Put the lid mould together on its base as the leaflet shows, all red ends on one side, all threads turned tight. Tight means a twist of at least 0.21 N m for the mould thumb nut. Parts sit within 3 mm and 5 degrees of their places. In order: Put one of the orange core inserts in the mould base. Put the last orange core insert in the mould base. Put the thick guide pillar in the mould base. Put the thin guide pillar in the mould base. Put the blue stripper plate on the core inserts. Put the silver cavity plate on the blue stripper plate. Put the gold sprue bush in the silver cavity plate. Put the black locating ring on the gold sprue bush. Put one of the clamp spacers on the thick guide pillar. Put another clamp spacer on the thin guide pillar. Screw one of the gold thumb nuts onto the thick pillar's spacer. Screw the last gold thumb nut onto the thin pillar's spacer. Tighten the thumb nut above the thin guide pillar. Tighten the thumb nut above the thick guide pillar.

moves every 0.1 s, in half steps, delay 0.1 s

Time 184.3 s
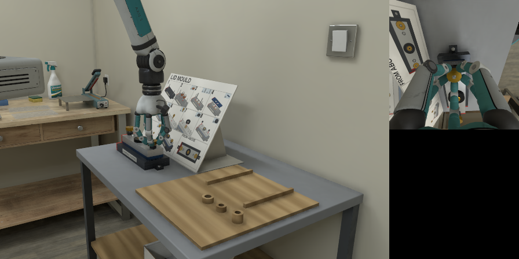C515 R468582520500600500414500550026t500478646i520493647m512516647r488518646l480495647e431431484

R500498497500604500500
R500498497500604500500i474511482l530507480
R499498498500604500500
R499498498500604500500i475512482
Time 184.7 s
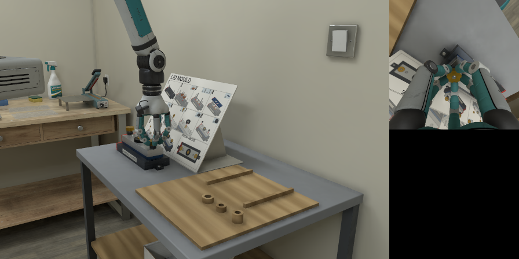C515 R468582520500600500474500597024t500480646i518492646m512515646r489517646l481496646e431431484

R499498498500604500500
R499498498500604500500
R499498498500604500500
R499496498500604500500
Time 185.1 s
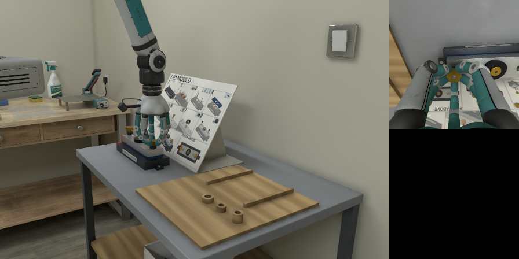C515 R468582520500600500549500587024t500480646i519492646m512515646r489517646l481495647e431431484

R499496498500604500500
R499498498500604500500
R499496498500604500500
R499496498500604500500i475513483m481476480l530506480
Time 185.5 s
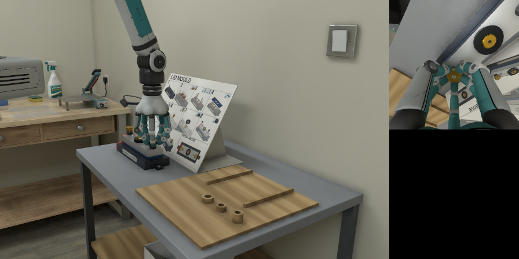C515 R468582519500600500596500527024t500480646i519492646m512515646r489517646l481495647e431431484

R499496498500604500500
R499496498500600500500
R499496498500586500500
R499496498502566499500t500518490i478513485m482478482r514477484l528504483
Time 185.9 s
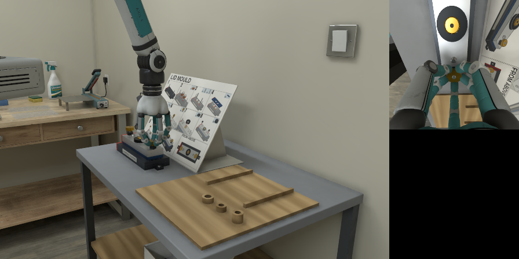C515 R468582519500600500588500453024t500480646i519492646m512515646r489517646l481496647e431431484

R500496500502544499500t500520488i476515482m480476479r514475481l530504480
R500496500500530500500t500520489m478477479r514475482l530502480
R499498498500496500500i476517482r513475482
Ri476518482m477478479l531501480
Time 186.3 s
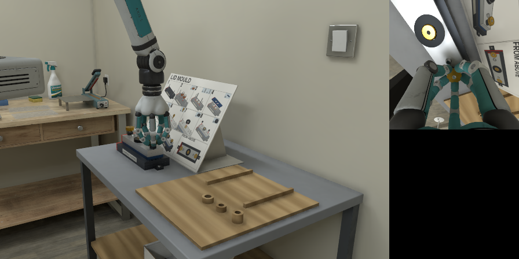C515 R468582519500600500565500424024t500480646i518490646m514514646r490517646l481497646e431431484

hold
hold
R499498498500500500500
Ri476517482r516476482l530501480
R499498498500508500500
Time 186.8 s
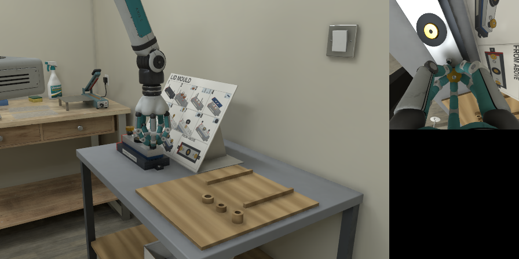C515 R468582519500600500571500429024t500480646i519492646m513515646r488516646l481496646e431431484

R499498498500518500500
R499498498500528500500i477518483m477478479r516477482l531500481
R499498498500536500500
R500498497500546500500l531499481
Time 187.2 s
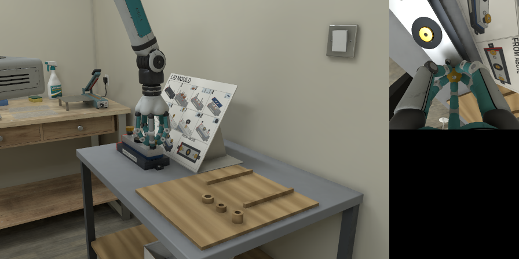C515 R468582519500600500560500420024t500480646i519491646m513515646r489516646l481496646e431431484

R500498497500554500500
R500498497500562500500i478520482m476478478r515476482l531498480
R500498497500564500500
R500498497500550500500i478522482m474480478r513475482l532496480
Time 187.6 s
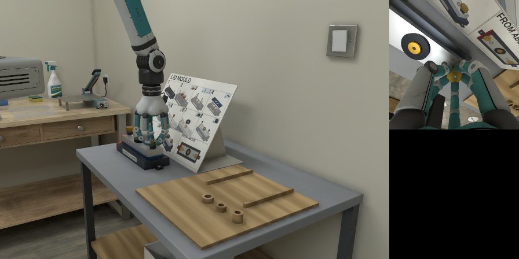C515 R468582519500600500529500404024t500480646i518490646m514514646r490517646l481497646e431431484

R500498497500534500500i479523482l532494480
R500498497500526500500i479524482m472481478r511474482l532492480
R500498497500500500500
Rt500520488i479525482m471482478r510474482l533490480
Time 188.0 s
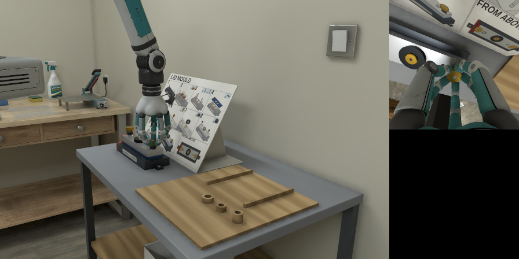C515 R468582519500600500502500400024t500480646i518490646m515513646r491518646l481498646e431431484

hold
Ri479526482m471482478l533490480
hold
Rt500519489i479523482m473481478r512476483l532492480
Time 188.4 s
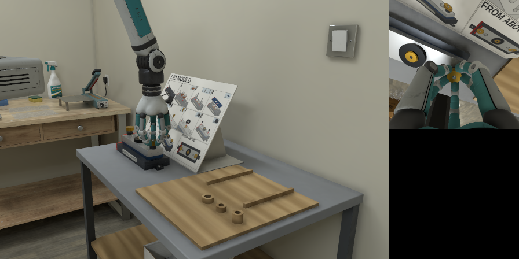C515 R468582519500600500507500400023t500480646i519491646m514513646r490517646l481497646e431431484

R500498500t500510495i488500494m488489492r505488494l517499492
R502496503t500503499i503485504m508498501r499503501l499503500
Rt500503499i511481510m514499504r499506502l497502501
Rt500503498m513499503r499507502l497502500
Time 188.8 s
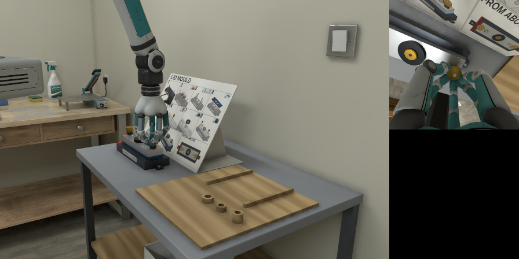C515 R467582518500600500506500400023t500475648i512513638m501517644r490512644l482495646e431431483

Rt500503498i509483508m511499502l498501500
Rt500501498i505488504m506499500r498503500l498500499
Rt500497499i505490501m507503500r496505500l495497500
Rt500492499i506491500m507507499r493507500l491494499
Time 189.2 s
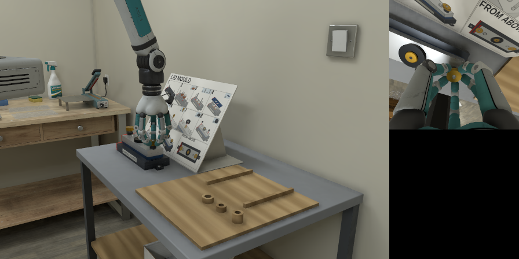C515 R468582519500600500506500400029t500477646i522497646m514517647r489518646l478497647e431431484

R499496498t500498500i500496500m502503500r497502501l497495500
R499486498500494500500t500497501i502498500m500504500r497502501l497496500
R497472502500484500500
R491460509500458500500i502501500m499502500
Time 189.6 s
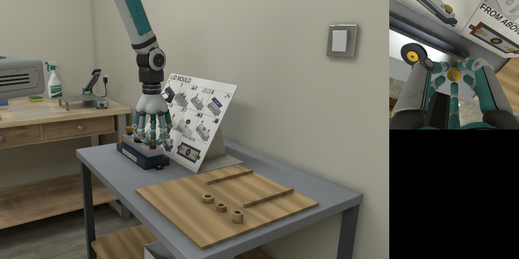C515 R468580520500600500509500400040t500472646i526490646m518522646r484523646l473492646e430430483

R489454515500430500500i502501500r499501500
R485466521500408500500
R483486525501398502500
R483498525501392502500
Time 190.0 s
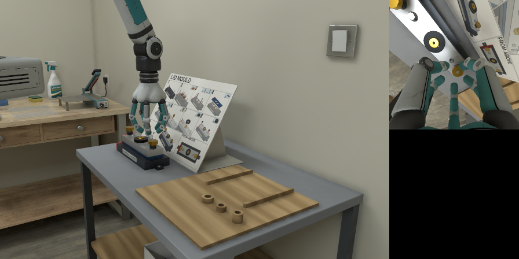C515 R465573524500600500561500420042t500471647i528491646m517523646r483524646l472491646e426425482

R485500523500390500500
R483498525500390500500
R482498526500392500500
R483498525500392500500
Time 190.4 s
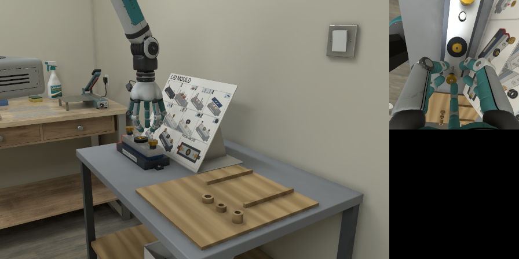C515 R462573529500600500598500480042t500471647i528491646m517523646r483524646l472491646e424426485

R483498525501392502500
R483498525501392502500
R483498525500390500500
R483498525500390500500
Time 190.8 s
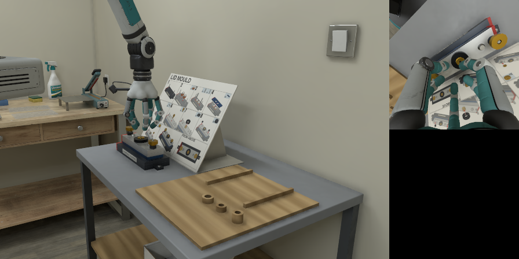C515 R458573535500600500576500565042t500471647i528491646m517523646r483524646l472491646e422427487

R483498525500392500500
R483498525500392500500
R482500523501390502500
R483500525501390502500
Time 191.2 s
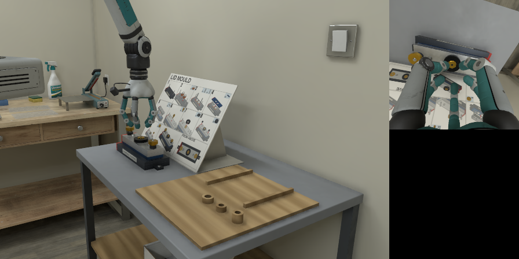C515 R454573541500600499504501600042t500471647i528491646m517523646r483524646l472491646e420428490

R485498523502392499500
R483496525502392499500
R483498525500390500500
R483498525500390500500
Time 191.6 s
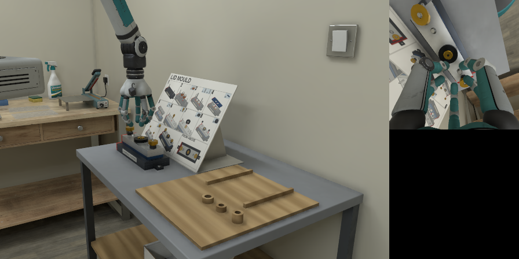C515 R451573547500600500429500571042t500471647i528491646m517523646r483524646l472491646e417429493

R483498525501392502500
R485498523501392502500
R485498523500392500500
R483500525500392500500
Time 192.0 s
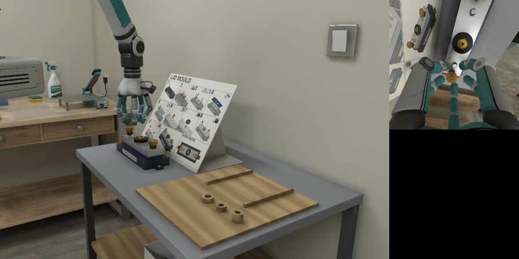C515 R447573552500600500400500507042t500471647i528491646m517523646r483524646l472491646e415431496

R482504523501394502500
R487518519503408500500
R491534514502428499500
R494534509500456500500
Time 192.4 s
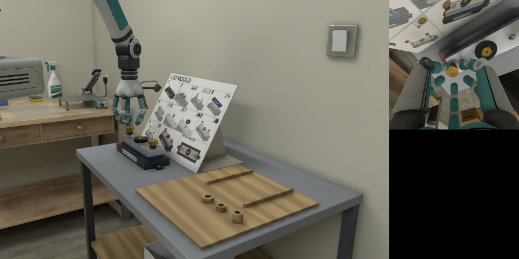C515 R444576558500600500427500431042t500471647i528491646m517523646r483524646l472491646e414434499

R497526502500482500500
R500512497
R500502497
R500498497
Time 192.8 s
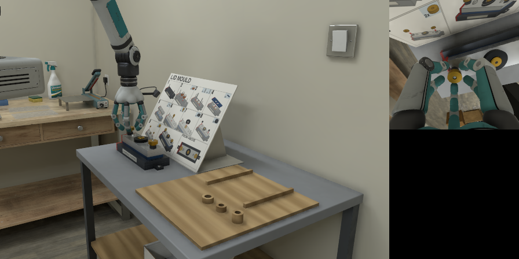C515 R443581559500600500438500422042t500471647i528491646m517523646r483524646l472491646e414438502

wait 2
R500498497501502502500t500503500i498501500m499498500r501498500l502501500
R500498497501506502500t500505500i496501500m497496500r502496500l504501500
R500498497500510500500t500505500i496501500l504501500
R500498497500514500500t500505500i495501500m497496500r503496500l504501500
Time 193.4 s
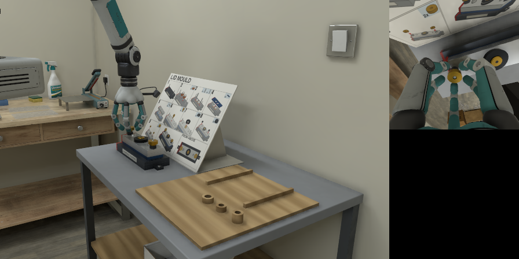C515 R443581559500600500436500423039t500473647i527492646m516522646r484523646l473491646e415438502

R500498497500528500500t500505500i495501500m497496500r503496500l504501500
R500498497500544500500t500505500i495501500m497496500r503496500l504501500
R502498499500570500500t500505500i495502500m499500500r501500500l504502500
R502498499500594500500t500505500i495502500m500501500r500501500l505502500
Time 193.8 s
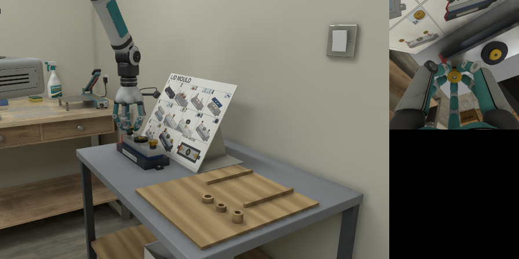C515 R443581559500600500421500438029t500479647i522493647m514518647r486519647l478493647e415438502

R502498499500606500500t500500499i500501499m499501499l505502500
R500500497500608500500t500499499l505501500
R499500498500608500500t500504498i494503497m494494497r503495498l503501498
R499498498500608500500t500508497i488504495m492491495r506491495l508502495
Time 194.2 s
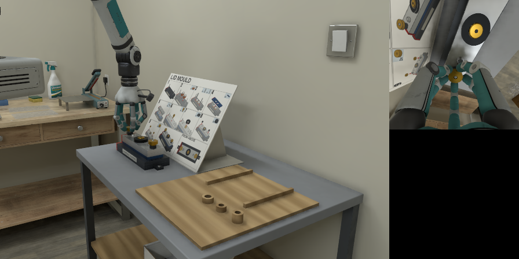C515 R443581559500600500400500508030t500481647i521492647m516520647r486520647l481494647e415438502

R499498498500606500500t500512495i485505493m490487493r508488493l511503493
R499498498500606500500r507490494
R500498500500608500500i486506493l509503495
R500498500500608500500m492488494r506491495
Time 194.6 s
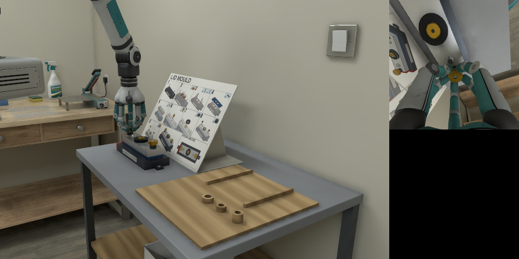C515 R443581558500600500429500571027t500481647i520492647m514519647r488518646l483494646e415438502

R500498500500608500500m493488494
R500498503502608499500
R500498503502608499500
R502498503502608499500
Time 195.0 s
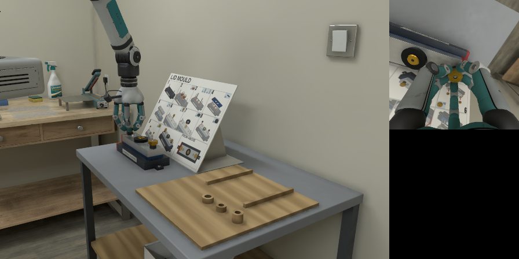C515 R443581558500600499502501600027t500481647i520492647m514519647r487517646l483494646e415438502

R502498503502608499500
R502498503502608499500
R504498505502608499500
R504498505502608499500t500512494m495488494r507493496
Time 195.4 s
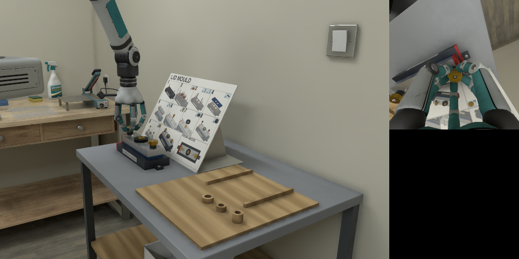C515 R442581558500600499580501560026t500481647i520492647m514518647r487517646l482494646e415438502

R505498504502606499500
R505498504502606499500
R507498503502608499500
R507498503502608499500
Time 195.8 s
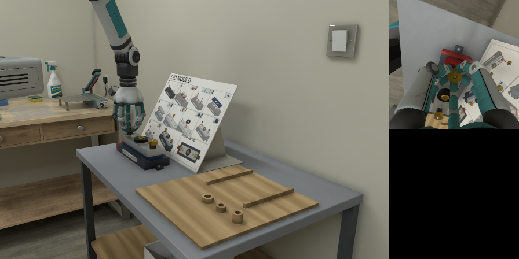C515 R442581558500600499599500484027t500481647i519492647m513518647r487517646l482493646e414438502

R507498503502608499500t500513494i487505494m496487494l509505495
R507498500502608499500
R507498500499608498500
R507498500499608498500
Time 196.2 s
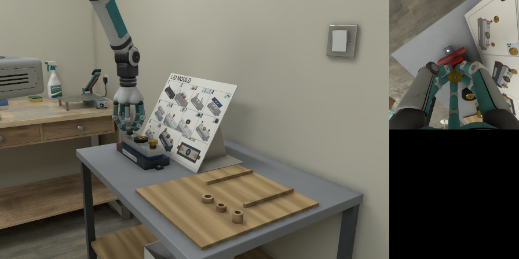C515 R442581559499600500556500417027t500481647i519493647m513519647r487518647l482494646e414438502

R506498498502608499500
R506498498502600499500i487504493m497486493r508491494l509503495
R505498496500562500500
R505498496500522500500
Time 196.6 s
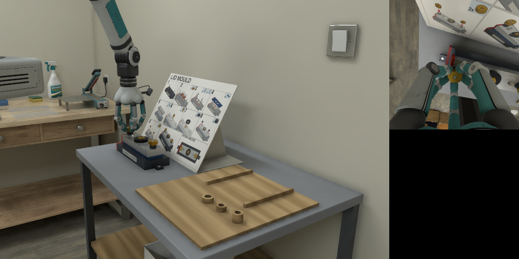C515 R442581559500600500481500402027t500481647i519493647m514519647r487518647l481495646e415438502

hold
hold
R500498497500500500500
hold
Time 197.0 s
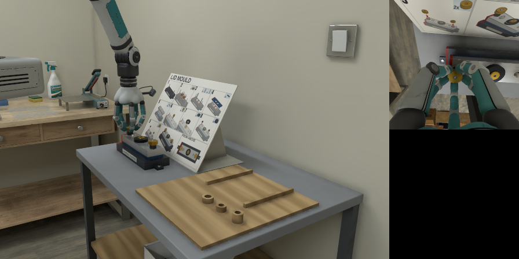C515 R442581559500600500471500404027t500482647i519493647m514519647r487519647l482495646e415438502

Ri487505493m496485494r506490495l508502497
hold
R500498497500500500500
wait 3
Rt499512494m494487494l507501497
R502498496500496500500t500506497i493502497m498493497r503495498l503501498
